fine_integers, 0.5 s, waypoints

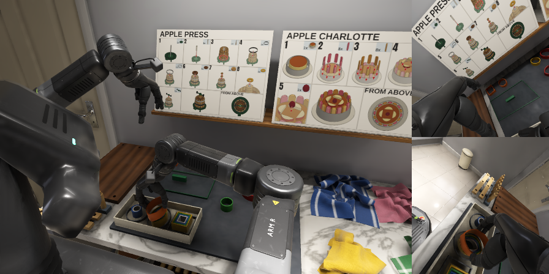R 432 110 943, -2 -17 -99, 1 99 -17, 52, tips 15 12 124, 24 80 125, 6 80 125, -10 43 56, -22 42 51. L 554 152 1205, 0 0 -100, -100 0 0, 96, tips 15 12 123, 23 -106 124, 6 -106 125, -10 -40 66, -21 -39 60. Base. Camera -76 -231 1505, 83 27 -48, 30 -95 -2
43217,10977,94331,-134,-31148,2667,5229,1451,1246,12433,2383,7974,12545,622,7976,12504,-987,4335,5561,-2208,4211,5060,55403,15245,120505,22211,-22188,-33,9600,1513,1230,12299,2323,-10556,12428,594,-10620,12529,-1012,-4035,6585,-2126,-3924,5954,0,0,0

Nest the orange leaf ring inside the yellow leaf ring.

43288,10451,93429,-267,-31127,2167,3771,1580,3086,12193,2284,7037,12454,622,7176,12404,-999,4272,5586,-2153,4170,5091,55412,15237,120504,22207,-22185,-29,9600,1507,1197,12309,2308,-10567,12423,599,-10622,12529,-1035,-4057,6609,-2096,-3934,5947,-7,-12,-2
